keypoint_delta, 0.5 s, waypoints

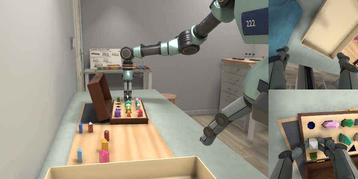R -36 293 1139, -1 99 -11, 5 -11 -99, 19, tips 0 -18 146, 12 18 147, -12 18 146. L 161 159 255, -4 97 26, -64 -22 74, 126, tips 0 75 145, 12 -74 147, -12 -74 147. Base. Camera 348, 0 21 98, 100 0 0

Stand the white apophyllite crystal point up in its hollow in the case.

R500475500500501511500499489t500494500i500504500m500505500 L499500499502501501502500500 B500499500
